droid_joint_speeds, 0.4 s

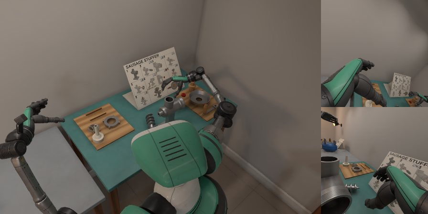R joints 149 96 -124 59 148 -82 -52, 465 -577 163, 19 57 -80, 86 28 42, 70, tips 15 4 124, 21 89 126, 4 89 125, -12 89 122, -27 89 109. L joints 83 19 -6 90 -104 82 -129, 599 85 430, -9 -93 -35, -97 16 -18, 96, tips 15 12 123, 21 -106 124, 4 -106 125, -13 -107 122, -28 -104 102. Torso joints 135. Base. Camera -92 430 1070, 39 -64 -67, -83 -55 4

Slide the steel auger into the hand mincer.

[-0.23, -0.44, -0.07, 0.19, -0.05, 0.07, -0.10, 0.27, 0.000, 0.000, 0.000, 0.000, 0.000, 0.000, 0.000, 0.000, 0.000, 0.000, 0.000, 0.000, 0.000, 0.000, 0.000, 0.00, 0.00, 0.00, 0.00, 0.00, 0.00, 0.00, 0.00, 0.000, 0.000, 0.000, 0.000, 0.000, 0.000, 0.000, 0.000, 0.000, 0.000, 0.000, 0.000, 0.000, 0.000, 0.000, 0.000, 0.000, 0.000, 0.000]
